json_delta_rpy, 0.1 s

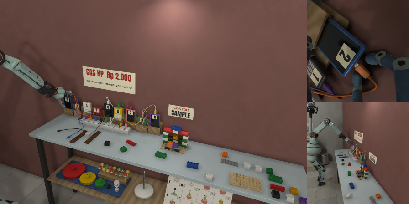R 627 -310 164, 82 -14 -55, 54 -9 84, 76, tips 0 -91 143, 21 11 142, -20 10 142. Base. Camera -873 -1182 829, 91 12 -39, 14 -99 4

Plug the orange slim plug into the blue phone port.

{"arm": {"grip": 0.59, "index": {"index_x": 0.5, "index_y": 1.8, "index_z": 0.8}, "middle": {"middle_x": -1.8, "middle_y": 2.3, "middle_z": 0.6}}}
